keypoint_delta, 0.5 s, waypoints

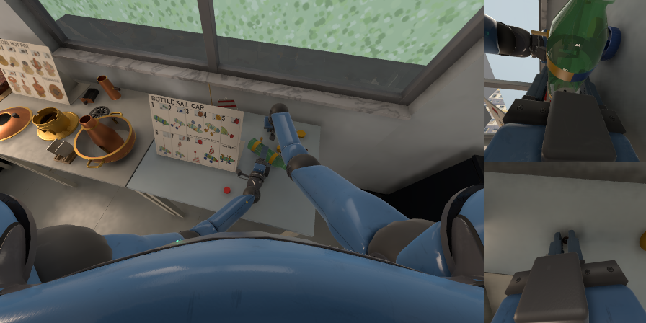R 156 787 630, -1 94 34, 100 0 1, 14. L 106 742 451, 30 4 95, -3 100 -4, 61. Base. Camera 803, 0 88 48, 100 0 0

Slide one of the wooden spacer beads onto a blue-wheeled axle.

R451389437536501506523500485 L500500500500496500500505500
